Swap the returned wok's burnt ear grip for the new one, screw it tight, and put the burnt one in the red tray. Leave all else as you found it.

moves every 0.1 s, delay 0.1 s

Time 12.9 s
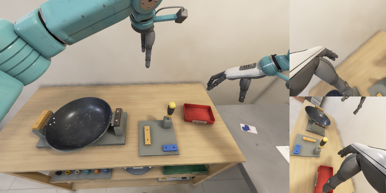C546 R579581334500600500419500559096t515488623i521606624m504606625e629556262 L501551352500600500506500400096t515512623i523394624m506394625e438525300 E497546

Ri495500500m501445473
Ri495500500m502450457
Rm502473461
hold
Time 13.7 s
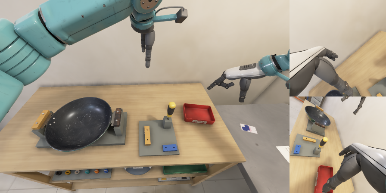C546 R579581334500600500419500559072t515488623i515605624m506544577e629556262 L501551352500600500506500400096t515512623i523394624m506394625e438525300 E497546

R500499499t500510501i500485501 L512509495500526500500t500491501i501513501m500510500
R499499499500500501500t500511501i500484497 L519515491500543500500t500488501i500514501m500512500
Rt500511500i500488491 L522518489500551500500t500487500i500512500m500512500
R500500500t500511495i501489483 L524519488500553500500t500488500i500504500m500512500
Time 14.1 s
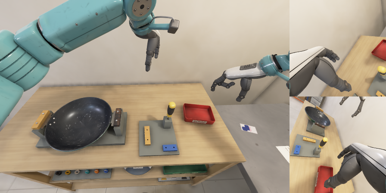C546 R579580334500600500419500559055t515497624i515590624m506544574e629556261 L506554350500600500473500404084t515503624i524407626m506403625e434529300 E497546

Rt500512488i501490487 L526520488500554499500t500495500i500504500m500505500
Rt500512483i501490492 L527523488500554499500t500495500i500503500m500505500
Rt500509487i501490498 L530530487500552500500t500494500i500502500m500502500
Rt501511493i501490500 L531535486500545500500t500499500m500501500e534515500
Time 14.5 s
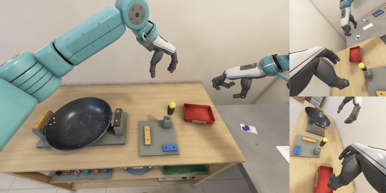C546 R579580334500600500419500559030t516514611i516574608m506544574e629556261 L518564344500600500409500459064t515492624i524414626m506413625e436539301 E497546

Rt501510498i500495500 L529536486500530500500t500496500i500502500m500503500e526509498
Rt502511499i501495500 L523533489501515500500t500501500i500501500m500502500e516503499
Rt501508500i501495500 L516527492e507502499
Rt501506500 L510519495e503501500
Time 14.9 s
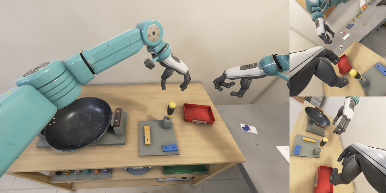C546 R579580334499600500419500559013t517526607i518566608m506543574e629556261 L529579339500600500400500495059t515490624i524415626m506416625e447543301 E497546

Rt499497499i500497499e501497500 L505510497e501501500
Rt500496499i500499499
Rt500501500
hold
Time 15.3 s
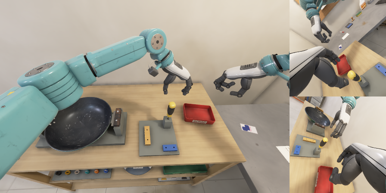C546 R579580334499600500419500558012t517526606i518562607m506543574e629555261 L531582338500600500400500495060t515491624i524415626m506416625e448544301 E497546

Rt500504500
R500505500t500503499i500496499m500500499e499506501 L501504501e503514500
R500513500t500501500i500500501m500500501e498517503 L501513501e506534500
R500521501499500500500t500501500m500500501e498527504 L500522501499501500500e508547500
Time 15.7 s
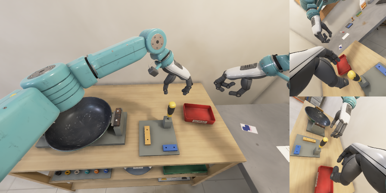C546 R579580333500600500419500559006t517531606i518561607m506543573e629555261 L531582338500600500400500495060t515491624i524415626m506416625e448544301 E497546

R500524501e499529503 L499524501e507548500
R500522500i500501500e500527502 L500522500500500500500e507544500
R500516499e500522501 L500516499e507536500
R500508499e500514501 L500508499e507523498
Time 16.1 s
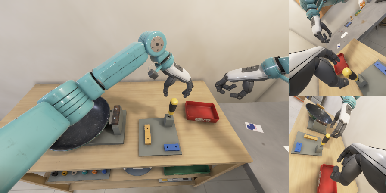C546 R579581330499600499419500559006t517532606i518562608m506543575e629557259 L531583335500600499400500495060t515491624i524415626m506416625e452555297 E497546

R500501500501500500500e500505500 Le505510498
hold
L500500499
hold
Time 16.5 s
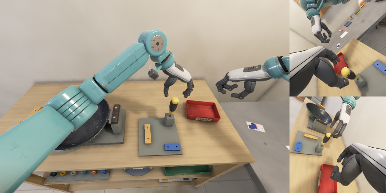C546 R579580330499600500419499558006t517532606i518563608m506543575e629558259 L531582334500600500400500495060t515491624i524415626m506416625e454559297 E497546

hold
L500509501501500500500e497502500
L500519501e493503500
L500528501e490504501
L500531501e490503501
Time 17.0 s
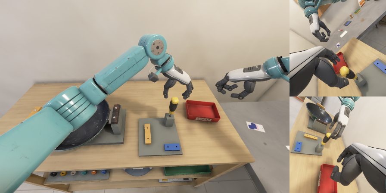C546 R579580330499600500419499558006t517532606i518563608m506543575e629558259 L531584334500600500400500495060t515491624i524415626m506416625e452560297 E497546

L500527500e492502501
L499520500e494500501
L500511500e497500501
hold
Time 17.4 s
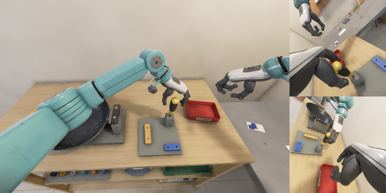C546 R579580330499600500419499558006t517532606i518563608m506543575e629558259 L531597334500600500400500495060t515491624i524415626m506416625e449561297 E497546

L500501500
hold
hold
Lt500495500i500505500m500506500
Lt500489500i500511500m500511500
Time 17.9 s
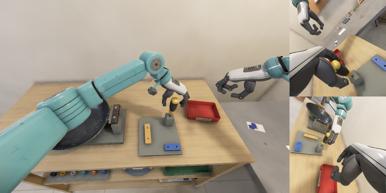C546 R579580330499600500419499558006t517532606i518563608m506543575e629558259 L531598334500600501400500495060t515491624i524416626m506416625e449560297 E497546

Lt500488500i500512500m500512500
Lt500489500i500512500m500512500
Lt500490500i500512500m500511500
Lt500491500i500506500m500505500
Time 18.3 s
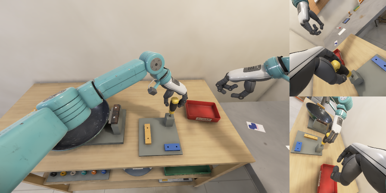C546 R579580330499600500419499559006t517532606i518563608m506543575e629558259 L531598334500600501400500495032t515478625i524430626m506431626e449560297 E497546

Lt500497500i500505500m500504500
Lt500496499i499504499m500503499
Lt501486496i499510497m500508497
Lt502477492i498512496m500510495
Lt502479493m500509496
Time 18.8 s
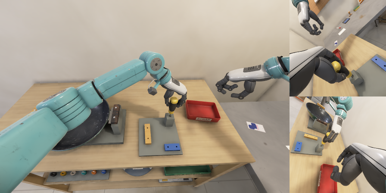C546 R579580330499600500419499558006t517532606i518563608m506543575e629558259 L531598334500600501400500495024t515474625i524435626m506436625e449560297 E497546

Lt503479494i498512497m499510497
hold
hold
Lt502481495m500509497
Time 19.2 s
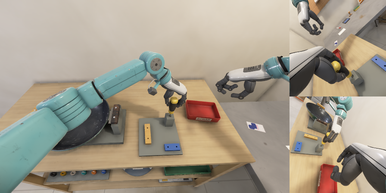C546 R579580330499600500419499558006t517532606i518563608m506543575e629558259 L531598334500600500400500495023t515474624i524435626m506436625e449561297 E497546

L500498500t502485496i499509497m500507497
L500489501t502486497i499508498m500506498e499489503
L500477501t502488497i499507498m500505498e497478506
L499464501e496465508
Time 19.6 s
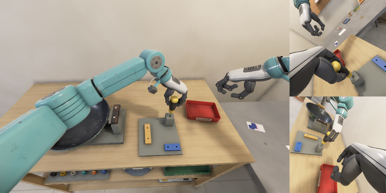C546 R579580330499600500419499558006t517532606i518563608m506543575e629558259 L531596334500600500400500495023t515474624i524436626m506437625e448559297 E497546

L499453500t501489497m500504498e495456507
L495443499e494450506
L487442498500502500500t501487497e490457503
L468454496500505500500t501484496i499508498m500506498e474474501
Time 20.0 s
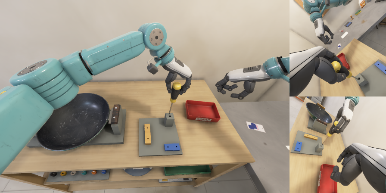C546 R579580330499600500419499558006t517532606i518563608m506543575e629558259 L530574334500600501400500496024t515475624i524436626m506437625e446542300 E497546

R498501500 L450470493499507500500t502482495i499509497m500507497e457490499
R486505500500499500500 L437483492499508500500i499510497e449501497
R473509499500498500500 L434491491500509500500e447505493
R459513499500497499500 L433495491500511500500e449507489
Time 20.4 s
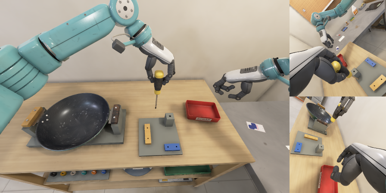C546 R576581330499600500418499558006t517532606i518563608m506543575e629559259 L509562331500600501400500506023t515474624i524436626m506437625e430536300 E497546

R450517499500496499500 L433497490499512501500e453507486
R443520499500495500500 L433499491499513501500e457508484
R441521499500495500500 L436502492499513501500e462508483
R439521499500495500500 L444505492499512500500e468508484
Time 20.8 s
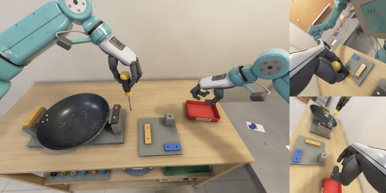C546 R554589329500600500415500553006t517532606i518563608m506543575e621568268 L481561327500600501403500523023t515474624i525436626m506437625e410538294 E497546

R439521499500495500500 L454510493500510500500e475509486
R439522498500495500500 L471516496500506501500e484509490
R439521499500496501500 L487518499499503501500
R439521498500496501500 L497512500
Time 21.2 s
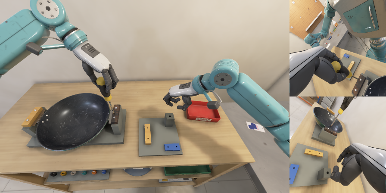C546 R529598328501600499411501547006t517532606i518563608m506543575e606577280 L465566325500600501406500534023t515474624i525436626m506437625e399542288 E497546

R440519498501497500500
R445516498501498500500
R452513498 L500500500
R463509499
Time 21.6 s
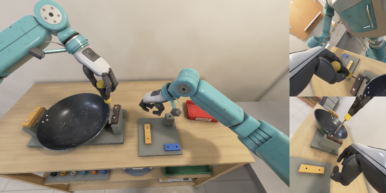C546 R504606327501600500410501543006t517532606i518563608m506543575e587583287 L465568325500600500406500535023t515474624i525436626m506437625e399544287 E497546

R473506499
R486503500 Lt503483496i498510497
hold
R500500500
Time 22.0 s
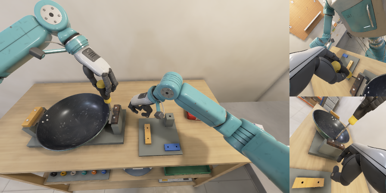C546 R495608327501600500410501543006t517532606i518563608m506543575e578585290 L465568325500600500406500535023t515474624i525436626m506437625e399544287 E497546

hold
hold
L501501498t503476493i498513496m500510497
L502502497t504472490i497515495m499511495
L502505498500499500500t504471490i497516495m499512495
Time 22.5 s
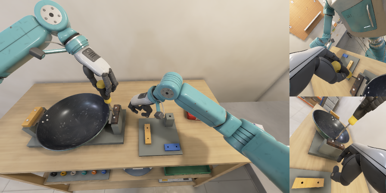C546 R495608327500600500410500543006t517532606i518563608m506543575e577585290 L465568324500600500406500535023t516474624i524436626m506437625e399544287 E497546

L501507500500495500500t504472491
L501506500500476500500t503473491i498516495
L502504500500456500500t503475492i498515495m500511496
L501503500500446500500t503476492i498514495m500510496
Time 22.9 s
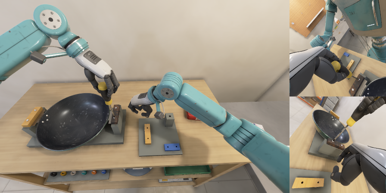C546 R495608327500600500410500543006t517532606i518563608m506543575e577585290 L465570324500600500404500528022t516474624i524435626m506437625e396545285 E497546

L501503501500445500500t503478494i498513496m500509497e477490480
L502503502500445500500
L502503502500444500500t502479494
L501503502500443499500i498512496m499508497
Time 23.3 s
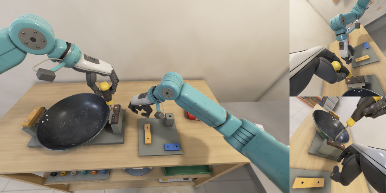C546 R495608327500600500410500543006t517532606i518563608m506543575e577585290 L466570325499600500416499446023t516474624i524436626m506437625e386541277 E497546

L500503502500442499500t502480494
L500503502500442500500
L499503502500441501500t503478494m500509497e538487529
L500503502500441501500t503476493i498513496e543471527
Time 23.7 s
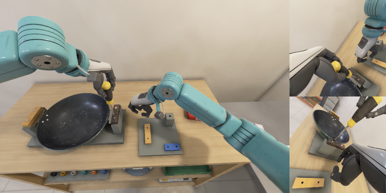C546 R495608327500600500410500543006t517532606i518563608m506543575e578585290 L466570325500600499482499402023t516474624i524436626m506437625e392537283 E497546

L499503501500441501500e545453520
Re500499500 L498503500500441501500e547444512
L497503500500441501500e550445505
L497503500500441501500e552451500
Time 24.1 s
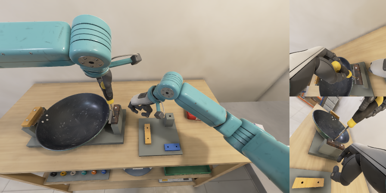C546 R495607327500600500410500543006t517532606i518563608m506543575e577585290 L466570326500600499553499415023t516474624i525436625m506437625e410520291 E497546

L498503500500441501500e552459496
L498503499500441501500e549473497
L499502499500443500500e539487499
L500499500500462500500e523494499
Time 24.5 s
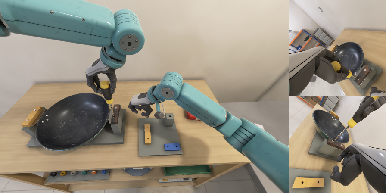C546 R495608327500600500410500543006t517532606i518563608m506543575e577585290 L465570326500600500600500494023t516474624i525436625m506437625e430503291 E497546

L500496500500489500500
L500495500500520500500t503477493
L500496500500544500500e484485489
L500498500500556500500t503479494i497512496e475484486
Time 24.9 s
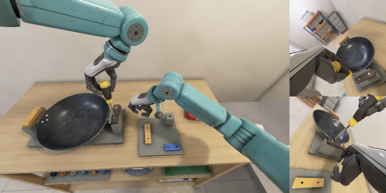C546 R495608327500600500410500543006t517532606i518563608m506543575e577585290 L465569325500600500599500514023t516474624i525436626m506437626e435500289 E497546

L501499500500560500500
L501500500500560500500
L501500500500560500500
L500500500500560500500
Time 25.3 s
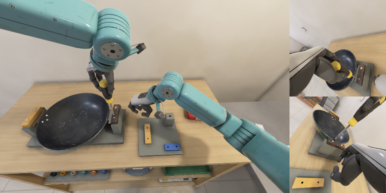C546 R495607327500600500410500543006t517532606i518563608m506543575e577585290 L466568325500600499583500444023t516474624i523436626m506437626e421496284 E497546

L500500500500559500500
L500500499500558500500e448522480
L500500499500558500500
L500500500500553499500
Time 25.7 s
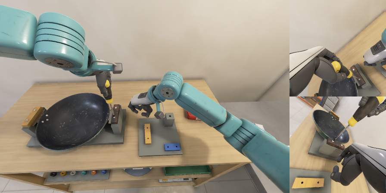C546 R495608327500600500410500543006t517532606i518563608m506543575e578585290 L466568325499600500501500400023t516474624i523436626m506437626e399502276 E497546

L499500501500547499500e475521488
L499500501499544500500
L500500500500543500500e490527503
L500500501500543500500e493540511
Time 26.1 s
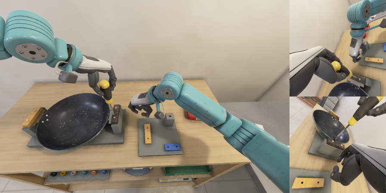C546 R495608327500600500410500543006t517532606i518563608m506543575e578585290 L466568325499600500435499424023t516474624i523436626m506437626e387512271 E497546

Re500501500 L499500501500544500500e501546518
L499500500500551500500e512543524
L500501499500552500500t501479494
L501500499500534499500
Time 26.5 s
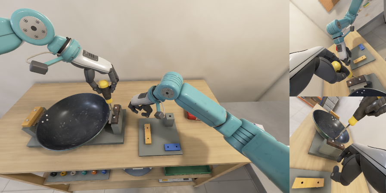C546 R495608327500600500410500543006t517532606i518563608m506543575e578585290 L466568325500600500405500470023t516474625i523436626m506437626e388529278 E497546

L501499499501513500500
hold
hold
L500501501
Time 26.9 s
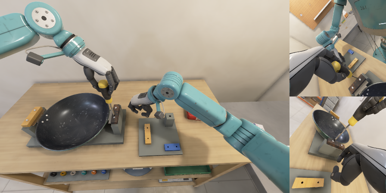C546 R495607327500600500410500543006t517532606i518563608m506543575e577585290 L466568325501600501401500511023t516474624i523436626m506437626e392532282 E497546

L500504501500499500500
L499507500500495500500
L499506500500477501500
L499506500499458501500e481488480
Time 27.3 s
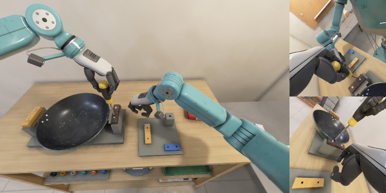C546 R495607327500600500410500543006t517532606i518563608m506543575e577585290 L466569325501600501400500508023t516474624i523436626m506437626e391532281 E497546

L500506500499450500500
L500505500500451499500
L500505501500452500500t502478493
L499506501499452500500
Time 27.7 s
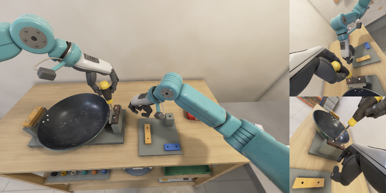C546 R495608327500600500410500543006t517532606i518563608m506543575e577586290 L466570326499600501415500447023t515474624i523436625m506437625e385527275 E497546

L499506500500451500500
L499505500500447500500t502475492i499513496m500510496
L499505501500442500500t502473492
L499505501500439500500i498514496e543485529
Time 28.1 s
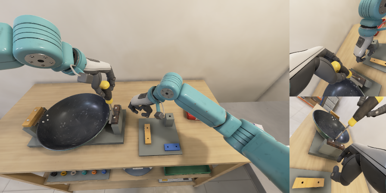C546 R495608327500600500410500543006t517532606i518563608m506543575e577585290 L466570326500600500471500404023t515474624i524436625m506437625e389521278 E497546

L499505500500438500500t502474492i498513496e551485529
L499506500499438501500t503476492e555480524
L499506499499439501500t503477493i498512496m499510496e560465513
L499506499499438502500t503478494i498511497e562458503
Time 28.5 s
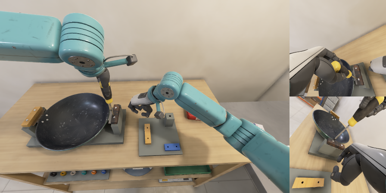C546 R495607327500600500410500543006t517532606i518563608m506543575e577585290 L465569326501600500546499411022t515474624i525436626m507437625e408513288 E497546

L498505500500438501500m499509497e554475503
L498505500500438501500e544494506
L499505499500439501500e536503507
L500502499500458500500t504478494m499508497e523502504
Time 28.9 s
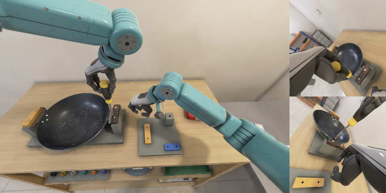C546 R495608327500600500410500543006t517532606i518563608m506543575e577585290 L465569326500600500599500490023t515475624i525437626m507437625e430502290 E497546

L500498500500485500500
L499497500500516500500
L500498500500542500500t503480494
L500499500500556500500m500508497
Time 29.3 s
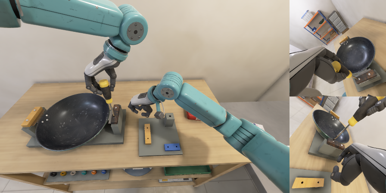C546 R495608327500600500410500543006t517532606i518563608m506543575e577585290 L465568325500600500597500522023t516474625i525436626m506437625e434501290 E497546

L500499500500560500500i498511497e467489486
L500499501500560500500
L501500500500559500500t502481495
L501500500500559500500
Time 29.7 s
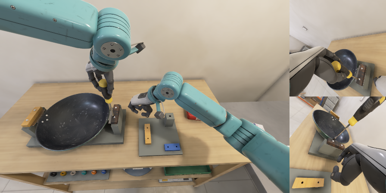C546 R495607327500600500410500543006t517532606i518563608m506543575e577585290 L465568326500600500578500437023t516474624i525436626m506437625e421497284 E497546

L500500500500560500500
L500500500500559500500t502482495m499507497
L500500500500558500500i498510497e453523478
L500500500500554500500
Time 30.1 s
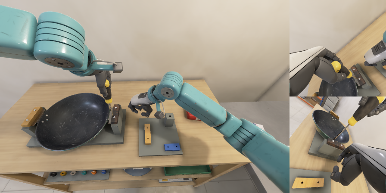C546 R495607327500600500410500543006t517532606i518563608m506543575e578585290 L466568325499600500502500400023t516474625i525436626m506437625e399504277 E497546

L500500500499549499500m500507497
L500500501499545499500t503481495
L500500501500544500500e489527502
L500500500500544500500e495538511
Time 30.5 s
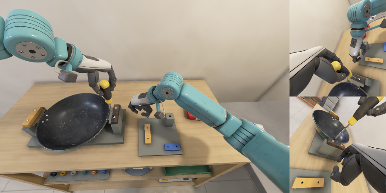C546 R495608327500600500410500543006t517532606i518563608m506543575e578585290 L466568325499600500441499419023t516474625i525436626m506437625e387513271 E497546

L499500500500547500500e502548518
L499501500500553500500
L500500500500551500500
L501499500501531499500
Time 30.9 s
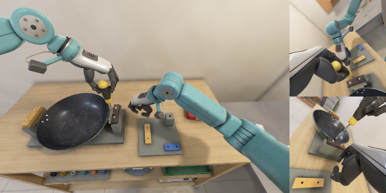C546 R495607327500600500410500543006t517532606i518563608m506543575e578585290 L465568325499600500402499482023t516474625i525436626m506437625e388529278 E497546

L501500500501511500500
L499500499
hold
L500500500
